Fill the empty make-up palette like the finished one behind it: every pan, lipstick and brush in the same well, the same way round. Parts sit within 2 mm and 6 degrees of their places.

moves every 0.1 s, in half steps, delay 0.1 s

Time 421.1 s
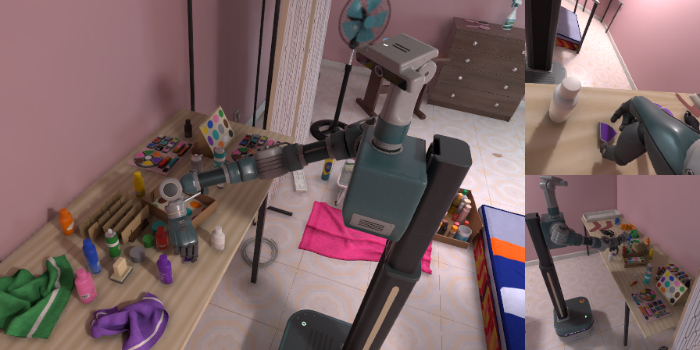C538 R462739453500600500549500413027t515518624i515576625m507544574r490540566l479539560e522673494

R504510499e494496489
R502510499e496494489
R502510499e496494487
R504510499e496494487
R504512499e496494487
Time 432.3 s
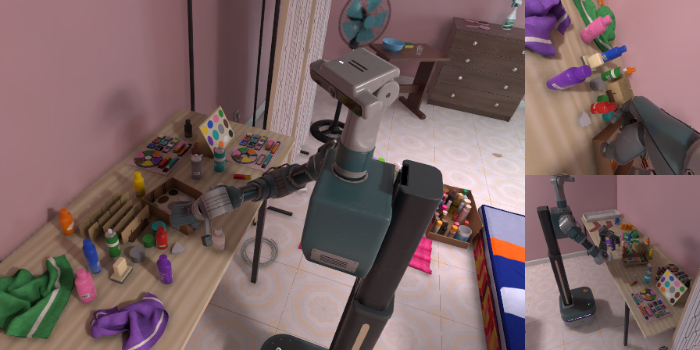C538 R458718461501589546400500501025t515519624i515574626m506543574r490541566l479539560e533698500

R484550495523502501500
R482548496523502501500
R480546496522502501500
R484542495519502500500
R486538496517502501500
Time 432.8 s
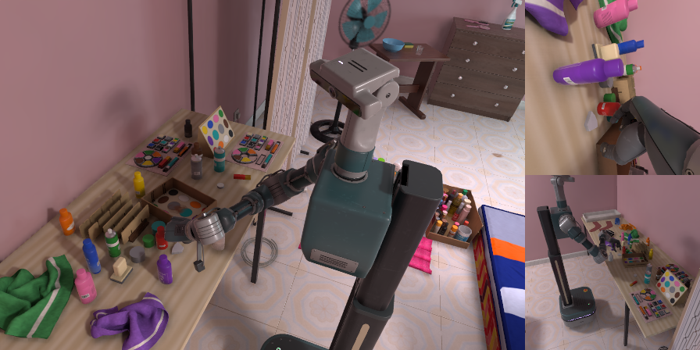C538 R454730461502578562400500503025t515519624i515574626m506543574r490541566l479539560e530700494

R492532494515500499500
R496526495513500500500
R499516496
R500508500
R502502499
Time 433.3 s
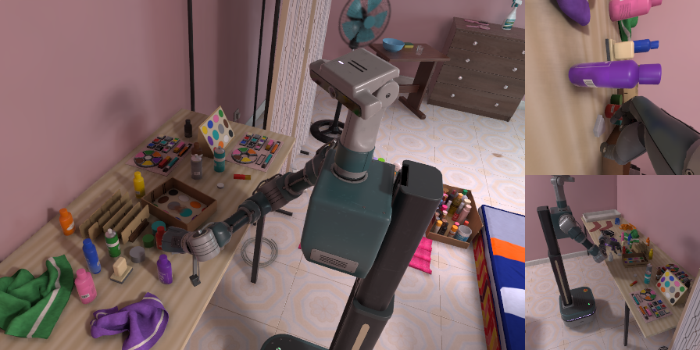C538 R452737461502572570400500504025t515519624i515574626m506543574r490541566l479539560e528702490

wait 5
R502498499
hold
hold
hold
R499500498
R496502501500502500500
R494504502
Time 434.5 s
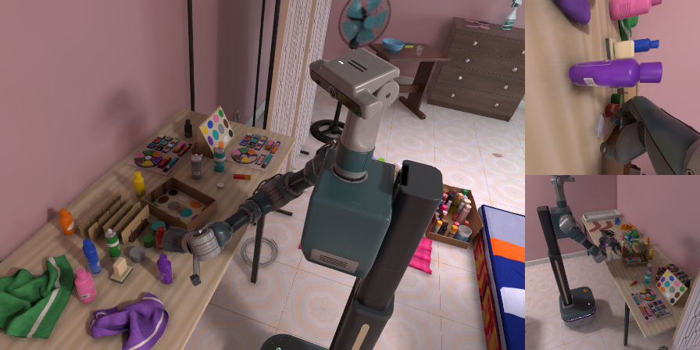C538 R452737461502572569400500504025t515519624i515574626m506543574r490541566l479539560e529702490

R494508502
R496510499
R497510499
R501510497
R501510497e496498501
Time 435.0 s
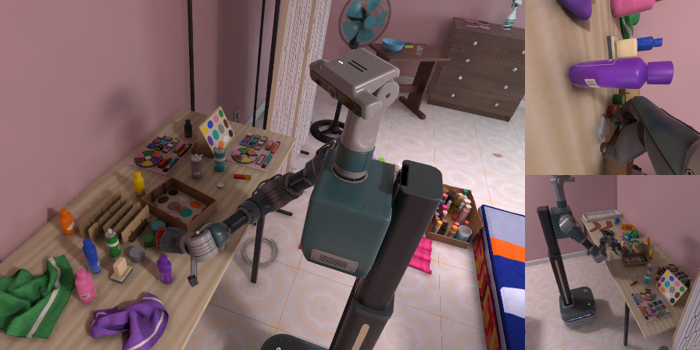C538 R451739462503572569400500504025t515519624i515574626m506543574r490541566l479539560e528702489

R501510497
R499508498
R501508497
R501506497
R501506497
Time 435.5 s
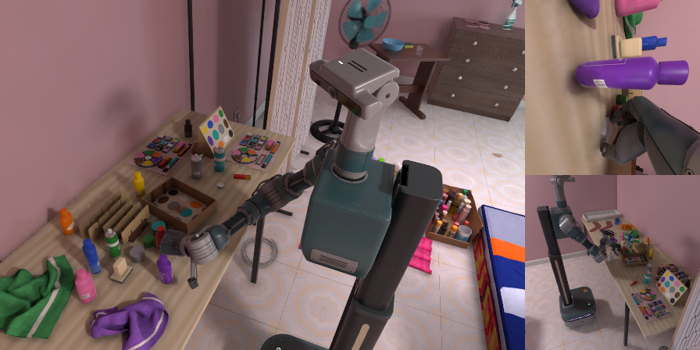C538 R451742462503572569400500504025t515519624i515574626m506543574r490541566l479539560e528702489

R501506497
R501498497
R502498499
hold
hold
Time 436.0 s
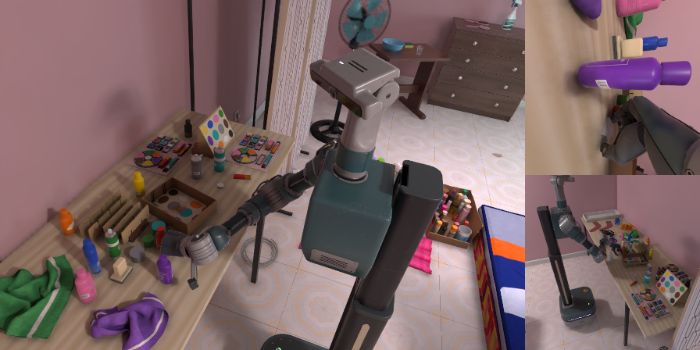C538 R451742462503572569400500504025t515519624i515574626m506543574r490541566l479539560e528702489

hold
hold
R501500496
R502500493
hold
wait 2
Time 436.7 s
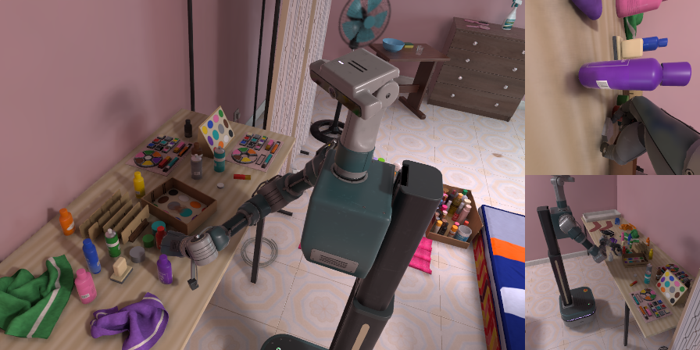C538 R451742461503572569400500504025t515519624i515574626m506543574r490541566l479539560e528702489

Rt500503500i500496500
Rt500506500i500494500
Ri500494500
Rt500505500i500493500
Rt500501500i500497499
Rt501505499i501493498m500500499r500500499l500500499
Rt501507498i501492498m500500497r500500497l501500497
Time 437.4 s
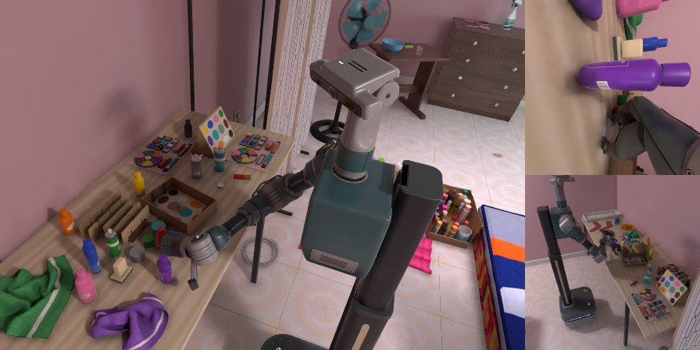C538 R451742461503572569400500504018t514523625i515569626m506543574r490541566l479539560e528702489

Rt501505499i500496499
Rm500500497r500500497l501500497
Rm500500497r500500497l500501498
Rr500501498
hold
hold
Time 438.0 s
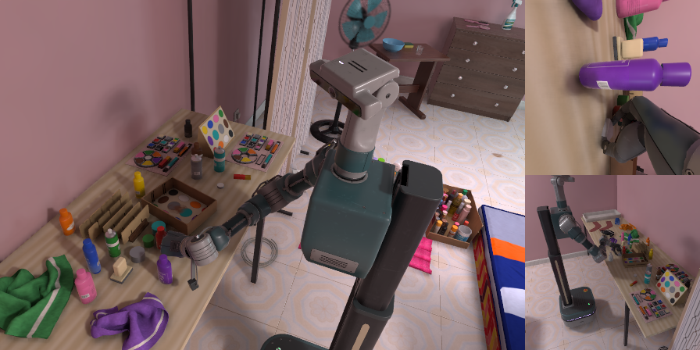C538 R451742461503572569400500504018t515524624i515569625m506543569r490541561l479540555e528702489

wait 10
R508488497
R514472497
R518448498494500500500
R518428498487500500500
R513416500482500502500
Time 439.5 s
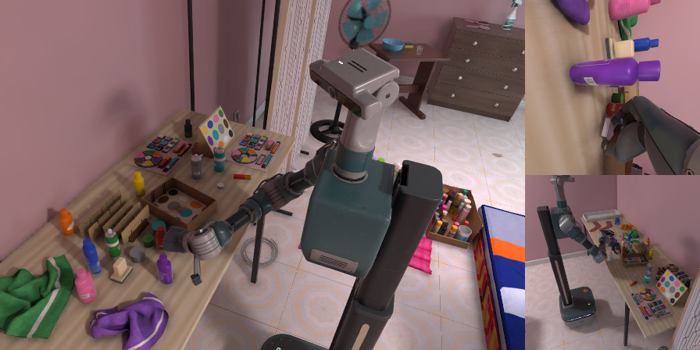C538 R454735461503574567400500504018t515524624i515569625m506543569r490541561l479540555e529702490

R507416502479500501500e494482525
R504416507473502501500e494480527
R506418513468502500500
R512434523466506501500
R517452532467510503500
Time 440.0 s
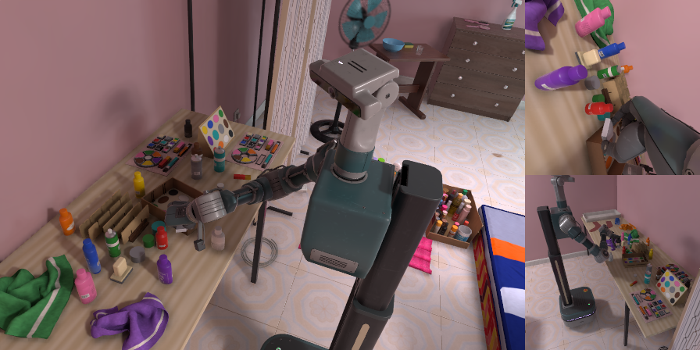C538 R455715462502588548400500505018t515524624i515569625m506543569r490541561l479540555e529698497

R522470541467516503500
R525478549468520504500
R530488558466526505500
R533492563466530507500
R540494569467534509500
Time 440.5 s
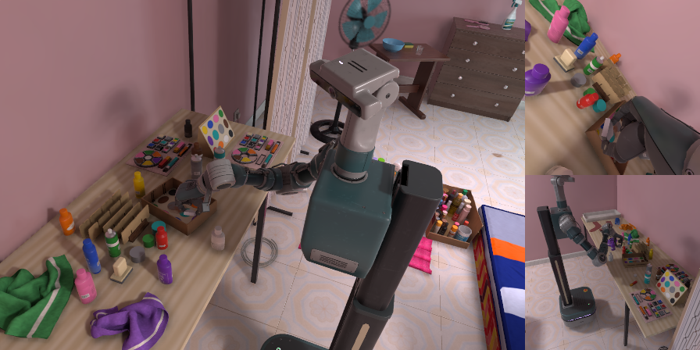C538 R462709474504598520402500522018t515524624i515569625m506543569r490541561l479540555e540698504

R541494573470538510500
R545496578470540512500
R547498579471542514500
R548506581472544518500
R547514584473544520500
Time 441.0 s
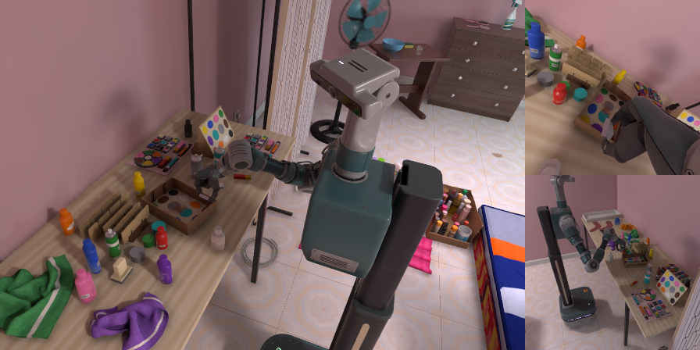C538 R472708492495600492415500553018t515524624i515569625m506543569r490541561l479540555e561700510

R545518584473544521500t499504499
R544520582476544523500
R543526578479544526500
R542536575480544528500
R542542570482542529500
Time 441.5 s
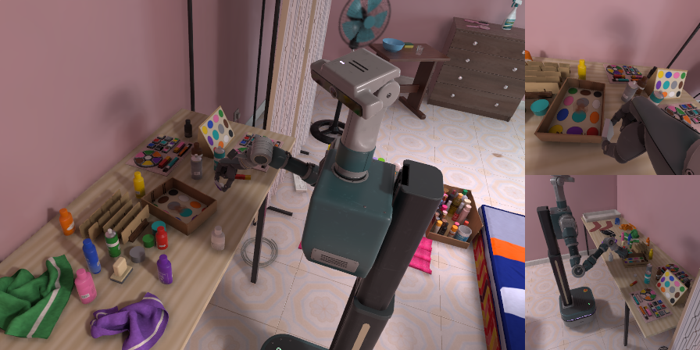C538 R482713513468592477441500581018t514523624i515569625m506543569r490541561l479540555e587702506

R539544565485540530500
R534544558487538530500t501505499m500500499r500500499e551524420
R529544549489534531500t501506499i501495499l500501499
R527544542492530532500t501505499
R523544532492526532500t501506499m500501499
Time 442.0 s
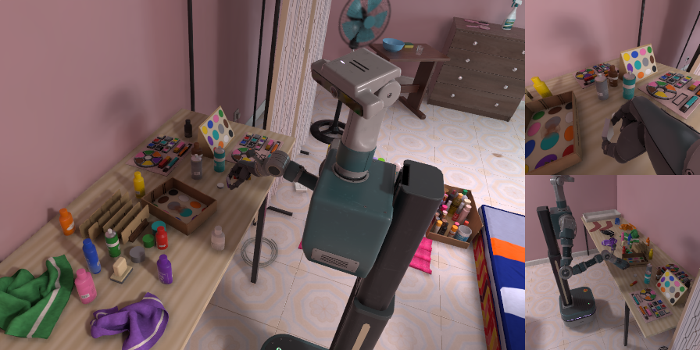C538 R490724529438576481470500596017t514524624i515569625m506543568r490541560l479540555e602708487

R518540522492520534500t501507499i501494499r500501499l500500499
R513536513494516532500t501506499i501495499m500501499
R508532504496510525500t501504499i500496499
R504526501499506515500l501500501
R501518497499502509500m500499501r500499501
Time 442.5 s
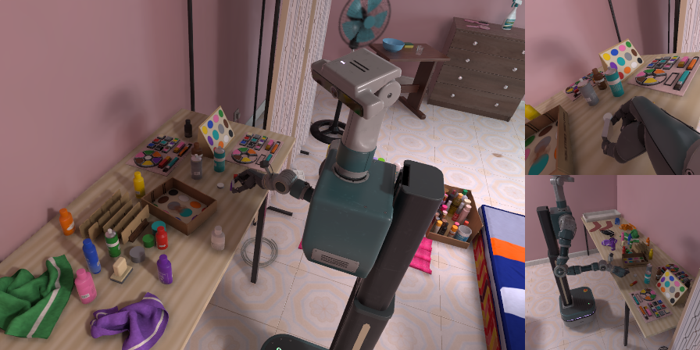C538 R493733534419557487484500599018t514524624i515569625m506545567r490542559l478541554e606711470

R499510498500500506500
R499506498
hold
hold
hold
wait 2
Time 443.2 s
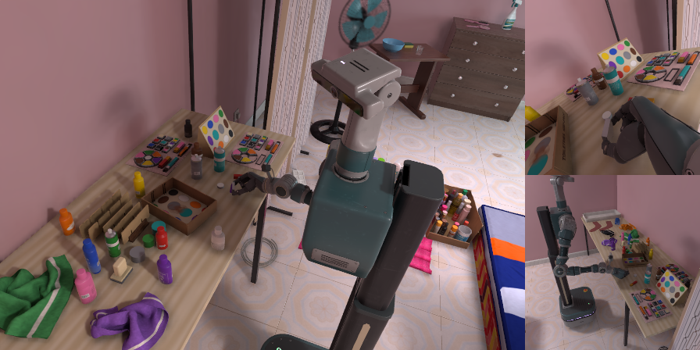C538 R493735534417554487485500599018t514524624i515569625m506544568r490541560l479541555e606712469

R499498498
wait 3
R499502498
R499506498
R499508498
R499508498
R499506498
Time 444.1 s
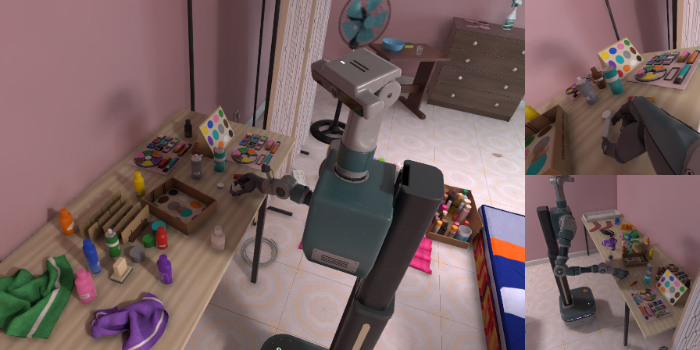C538 R493736534417554487485500599018t514524624i515569625m506544568r490541560l479541555e606712469

R499506498
hold
R499504498
hold
R501504497
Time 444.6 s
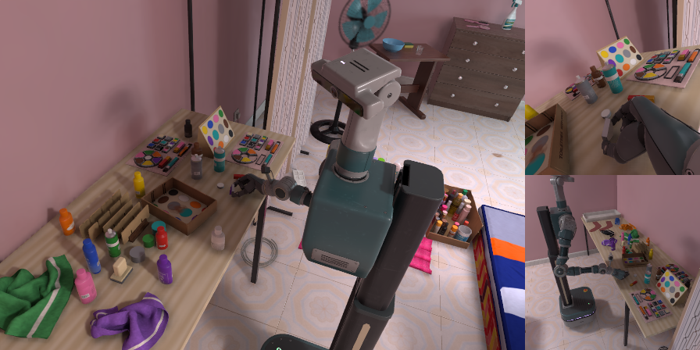C538 R493738534417554487485500599018t514524624i515569625m506544568r490541560l479541555e605712469

hold
R501504497
R499502498
R499504498
R499498498
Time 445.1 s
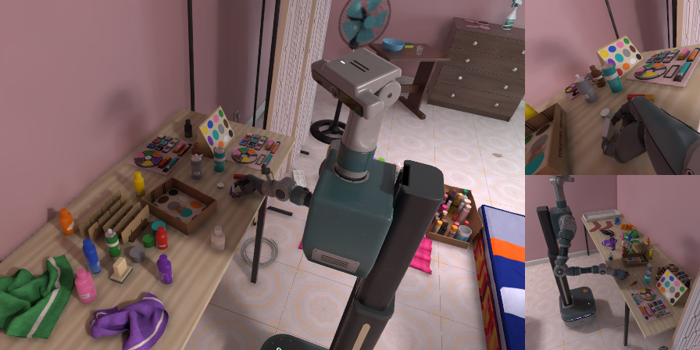C538 R493738534417554487485500599018t515523624i515569625m506544568r490541560l479541555e606712469

hold
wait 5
R502500499
R506502498499500498500
R508502499
R508500499501500496500
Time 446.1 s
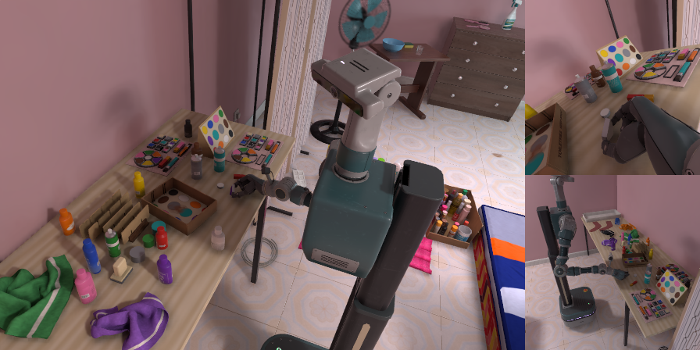C538 R493739534417554487485500599018t515523624i515568625m506544568r490541560l479541555e606712469

R506502500502500493500
R506502498501500491500
R506502498501500491500
R506500498502500493500
R504500499501500496500
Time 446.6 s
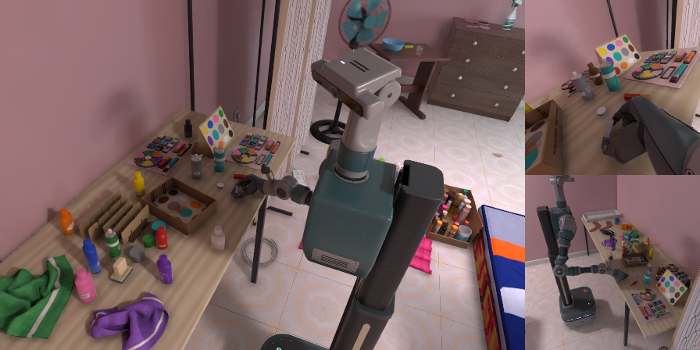C538 R495739534420559488485500599018t515524624i515568625m506544568r490541560l479541555e606711469

hold
R500500500
hold
R499500498501500497500
R501500497502500493500
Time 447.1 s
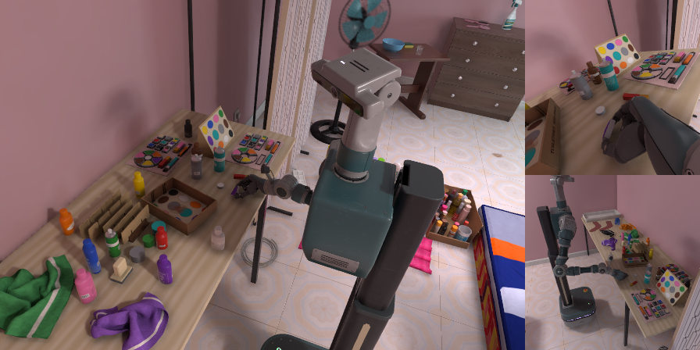C538 R496740534421561488485500599018t515524624i515568625m506544568r490541560l479541555e606711469

R504502499503500489500
R504502499503500484500
R502502499504500480500
R501502497503500478500
R499502498503500478500
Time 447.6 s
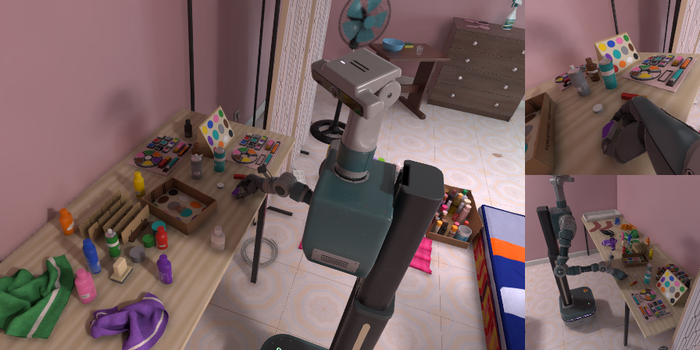C538 R497740534429569489485500599018t515524624i515568625m506544568r490541560l479541555e605712469

R499502498503500476500
R497502499504500475500
R499500498504500475500
R499500498504500480500
hold
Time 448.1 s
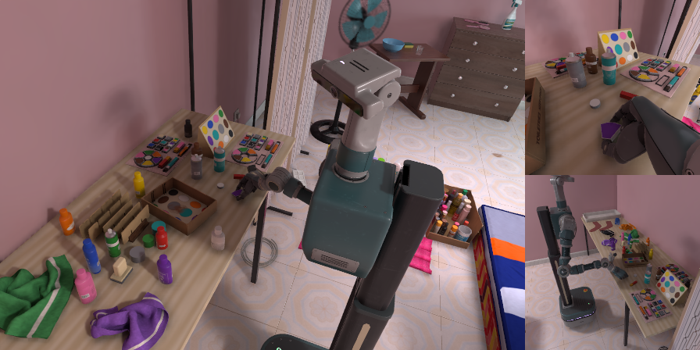C538 R497742534444583492485500599018t515524624i515568625m506544568r490541560l479541555e600714472

hold
hold
Rt500503500i500498500
Rt500501500i500499500
Rt500499500i500501500
